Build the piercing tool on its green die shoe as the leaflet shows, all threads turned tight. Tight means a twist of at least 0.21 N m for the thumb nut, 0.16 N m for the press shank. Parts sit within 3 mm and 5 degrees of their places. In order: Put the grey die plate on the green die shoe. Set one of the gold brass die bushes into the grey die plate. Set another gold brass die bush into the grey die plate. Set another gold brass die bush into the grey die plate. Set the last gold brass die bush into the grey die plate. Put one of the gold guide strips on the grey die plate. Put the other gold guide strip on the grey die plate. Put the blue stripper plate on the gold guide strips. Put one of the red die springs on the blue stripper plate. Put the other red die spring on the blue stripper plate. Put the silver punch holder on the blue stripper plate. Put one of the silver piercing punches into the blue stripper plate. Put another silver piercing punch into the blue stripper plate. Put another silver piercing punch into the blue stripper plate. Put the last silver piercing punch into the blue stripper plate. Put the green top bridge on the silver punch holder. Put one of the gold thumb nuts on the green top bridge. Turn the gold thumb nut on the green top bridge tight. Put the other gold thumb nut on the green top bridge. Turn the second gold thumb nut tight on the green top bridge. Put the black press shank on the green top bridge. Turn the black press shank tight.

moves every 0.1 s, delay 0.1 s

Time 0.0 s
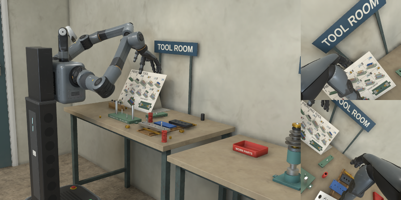C512 R497569764499600500577501564096t517487622i529606624m506607625r482607621e440581695 L484560869500600500424501435096t517513622i529394623m506393625r482393621e384531885

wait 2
Lr501511502
Lr504542495
Lr505563468
Lr504553450
Lr501526456
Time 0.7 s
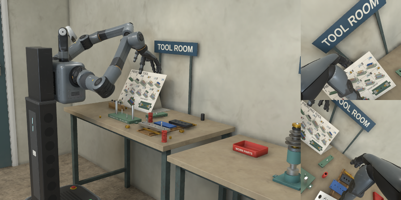C512 R497569764499600500577501564096t517487622i529606624m506607625r482607621e440581695 L484560869500600500424501435096t517513622i529394623m506393625r486435615e384531885

hold
Lr500501492
Lr500500495
Lr500499496
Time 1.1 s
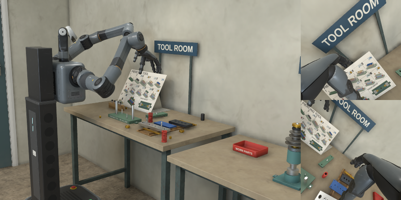C512 R497569764499600500577501564096t517487622i529606624m506607625r482607621e440581695 L484560869500600500424501435096t517513622i529394623m506393625r487461571e384531885

Rr501490501
Rr504458495
Rr505437468
Rr504447448
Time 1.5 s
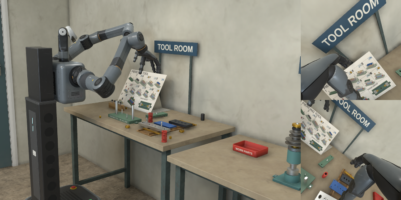C512 R497569764499600500577501564096t517487622i529606624m506607625r483592622e440581695 L484560869500600500424501435096t517513622i529394623m506393625r487460567e384531885

Rr501475453
hold
Rr500500492
Rr500500497
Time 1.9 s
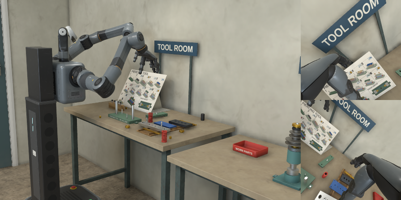C512 R497569764499600500577501564096t517487622i529606624m506607625r487540570e440581695 L484560869500600500424501435096t517513622i529394623m506393625r487460567e384531885

R500498500 L500498500
R500492500e500493500 L500493500e500493500
R500485500e500485500 L500485500e500485500
R499479500e500480500 L499479500e500480500
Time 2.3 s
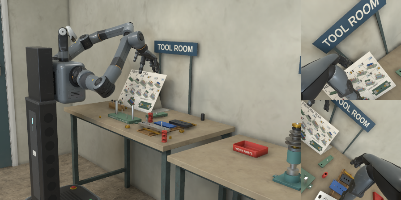C512 R497568764499600500577501564096t517487622i529606624m506607625r487540567e440580695 L484559869500600500424500435096t517513622i529394623m506393625r487460567e384530885

R499475500e502477501 L499475500e500478499
R500475500e501477501 L499475500e500478499
R500479500e500479500 L500478500e500479499
R500481500e500481500 L500480500e500480500
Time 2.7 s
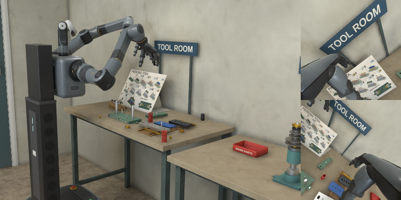C512 R497557764499600500577501564096t517487622i529606624m506607625r487540567e441570695 L484548869501600500424501435096t517513622i529394623m506393625r487460567e384521885

R500480500e500480500 L500481500e500480500
R499480500e500480500 L500481500e500480500
R499480500e500480500 L500480500e500480500
R500480500e500480500 L500480500e500480501
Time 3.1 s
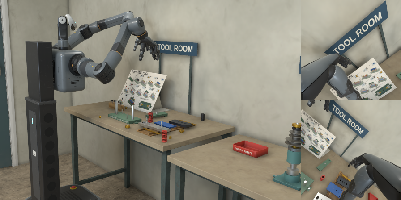C512 R497549764499600500577501564096t517487622i529606624m506607625r487540567e441561695 L484540869500600500424500435096t517513622i529394623m506393625r487460567e384512884

R500479500e500478500 L499479500e500479500
R500480501e500479500 L499479500e500480500
R500484500e499483499 L500484500e500482501
R500491500e497489499 L500492500e500486502
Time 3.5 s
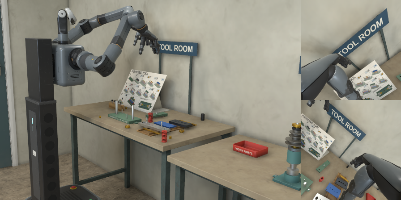C512 R497540764499600500577501564096t517487622i529606624m506607625r487540567e441552695 L484530869500600500424501435096t517513622i529394623m506393625r487460567e384503884

hold
hold
hold
hold
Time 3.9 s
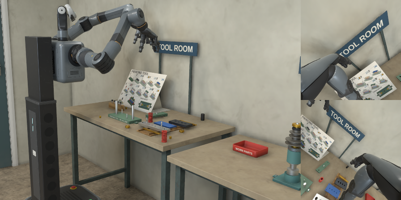C512 R497538764499600500577501564096t517487622i529606624m506607625r487540567e440549695 L484529869500600500424500435096t517513622i529394623m506393625r487460567e384500885

R499499500
B500500502
B500500509
B500500519
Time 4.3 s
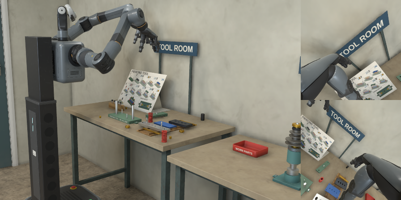C512 R497537764499600500577501564096t517487622i529606624m506607625r487540567e440549695 L484528869500600500424501435096t517513622i529394623m506393625r487460567e383500885

B500500530
R499499503 L499500503 B500500539
R499499503 B500500547
L498499502 B500500555
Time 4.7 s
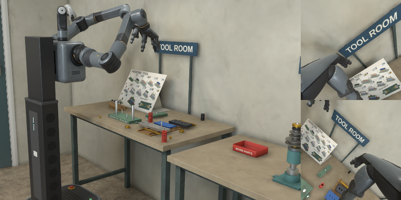C512 R499537778499600500570501571096t517487622i529606624m506607625r487540567e447549702 L476528881500600500431501428096t517513622i529394623m506393625r487460567e376500887

L499499501 B500500561
B500500567
R500500501 L499500501 B500500572
B500500576
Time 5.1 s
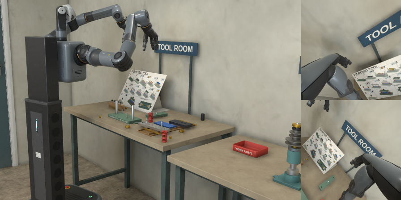C512 R499537806499600500555501583096t517487622i529606624m506607625r487540567e462549720 L456528903500600500445501416096t517513622i529394623m506393625r487460567e358500889

R499499501 B500500579
B500500581
B500500581
B500500580
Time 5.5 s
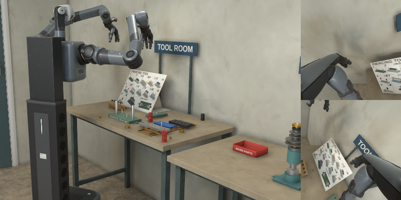C512 R490537840499600499534501594096t517487622i529606624m506607625r487540567e475549747 L426528924500600500467500406096t517513622i529394623m506393625r487460567e334500887

B500500578
B500500575
B500500570
B500500564
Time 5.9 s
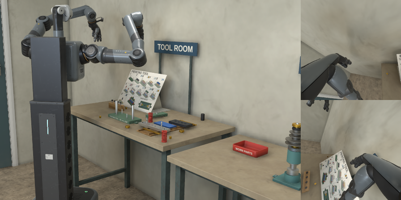C512 R475537870499600499511501599096t517487622i529606623m506607625r487540567e482549777 L393528937500600500490500401096t517513622i529394623m506393625r487460567e311500880

B500500558
L501499499 B500500550
B500500542
R501500499 B500500533
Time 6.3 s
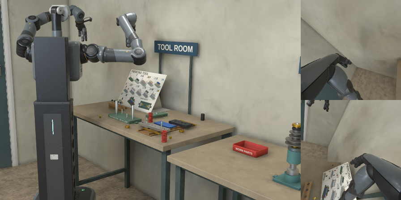C512 R460537889500600499494501600096t517487622i529606623m506607625r487540567e482549800 L367528941500600500507500400096t517513622i529394623m506393625r487460567e296500870

L501500499 B500500524
R501500498 L502500499 B500500514
R502500498
B494500500
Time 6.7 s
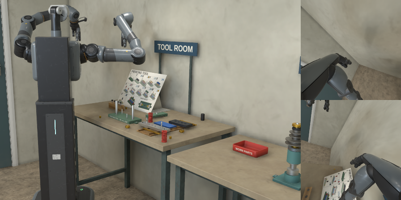C512 R453537895500600499488501599096t517487622i529606623m506607625r487540567e481549810 L358528941500600500513500401096t517513622i529394623m506393625r487460567e290500865

B484500499
B473500499
B463500499
B454500500
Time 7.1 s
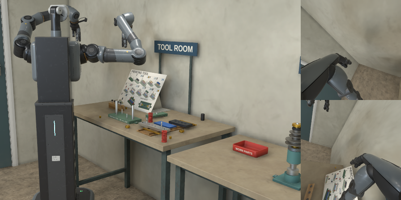C512 R455538888500600499488501599096t517487622i529606623m506607625r487540567e482549803 L359529934500600500513500401096t517513622i529394623m506393625r487460567e291500859

B447500500
B441500500
B437500500
B435500500
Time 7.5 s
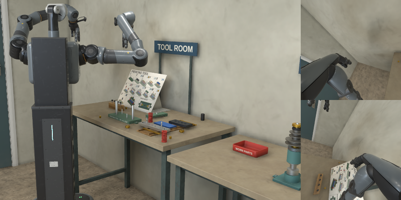C512 R458538863500600499488501599096t517487622i529606623m506607625r487540567e484549781 L362528909500600500513500401096t517513622i529394623m506393625r487460567e294500837

B434500500
B434500500
B437500500
B442500500
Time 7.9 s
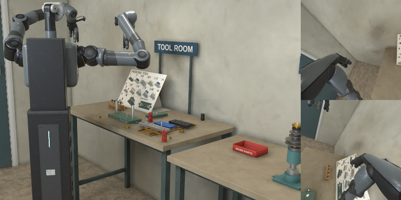C512 R461537834500600499488501599096t517487622i529606623m506607625r487540567e488549752 L366528880500600501513501401096t517513622i529394623m506393625r487460567e297500808

B448500500
B455500500
B464500500
B474500500
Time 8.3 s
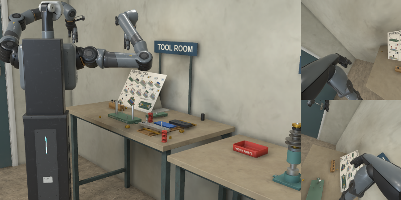C512 R464537812500600499488501599096t517487622i529606623m506607625r487540567e491549729 L369528858500600501513501401096t517513622i529394623m506393625r487460567e300500785

B484500500
R499501504 B494500499
B499500494
B501500485
